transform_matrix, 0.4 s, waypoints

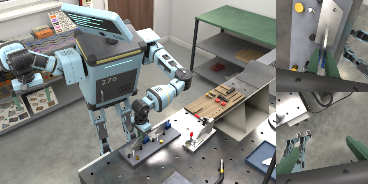R 337 -482 425, 0 0 -100, 0 -100 0, 110. L 433 -25 70, 0 0 -100, -98 -19 0, 15. Base. Camera 1329 -505 1125, -71 37 -59, 48 88 -2
right matrix: 1.000 0.000 0.000 0.337 0.000 -1.000 0.001 -0.482 0.000 -0.001 -1.000 0.425; gripper: 0.110
left matrix: 0.195 -0.981 -0.002 0.433 -0.981 -0.195 0.001 -0.025 -0.001 0.002 -1.000 0.070; gripper: 0.015
base: 0.000 0.000 0.000

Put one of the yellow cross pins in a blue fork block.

left matrix: 0.246 -0.969 -0.002 0.429 -0.969 -0.246 0.001 -0.005 -0.002 0.001 -1.000 0.113
